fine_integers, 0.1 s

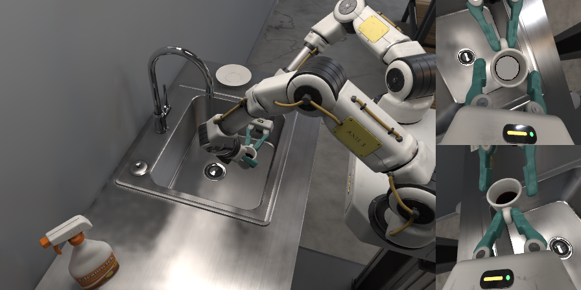R 428 -71 107, 12 89 -43, 99 -14 0, 7. L 441 -18 122, -33 -50 -80, -83 55 0, 72. Camera 309 633 903, 21 -63 -75, -95 -31 0
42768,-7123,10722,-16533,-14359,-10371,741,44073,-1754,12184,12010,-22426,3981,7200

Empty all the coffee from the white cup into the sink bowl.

42982,-7286,10630,-16682,-14225,-10464,12,45254,297,13997,12421,-22238,4099,7200
